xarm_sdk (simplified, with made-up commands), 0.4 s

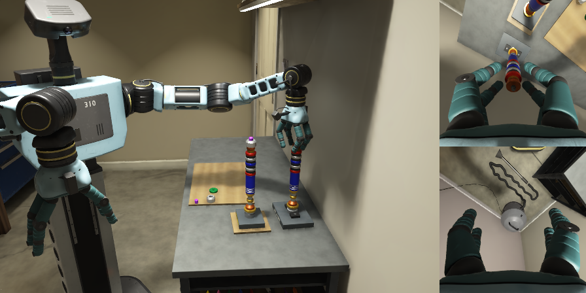R 530 -172 313, 0 0 -100, 0 100 0, 112, tips 19 -66 131, 19 66 131, -19 66 131, -19 -66 131. L 517 521 282, 0 1 -100, -99 16 0, 34, tips 19 25 131, 19 -25 131, -19 -25 131, -19 25 131. Base. Camera 1080 -300 658, -70 62 -36, 67 74 -2
right.set_servo_cartesian([529.6, -172.3, 312.6, -180.0, -0.1, -180.0])
right.set_gripper_position(850)
right.move_thumb(18.6, -65.8, 131.2)
right.move_index(18.6, 65.7, 131.2)
right.move_middle(-18.6, 65.7, 131.2)
right.move_ring(-18.6, -65.7, 131.2)
left.set_servo_cartesian([517.0, 521.0, 282.0, 179.9, 0.4, -99.4])
left.set_gripper_position(255)
left.move_thumb(18.6, 24.9, 131.3)
left.move_index(18.6, -24.9, 130.9)
left.move_middle(-18.6, -24.9, 131.3)
left.move_ring(-18.6, 25.2, 131.1)
base.move(0.0, 0.0, 0.0)

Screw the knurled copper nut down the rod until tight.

right.set_servo_cartesian([529.7, -172.2, 312.5, -180.0, -0.2, -180.0])
left.set_servo_cartesian([517.6, 521.6, 281.9, 180.1, 0.0, -99.1])
left.set_gripper_position(100)
left.move_thumb(18.6, 11.9, 131.3)
left.move_index(18.6, -12.9, 130.9)
left.move_middle(-18.6, -11.9, 131.3)
left.move_ring(-18.6, 13.2, 131.1)
base.move(-0.1, -0.1, 0.0)
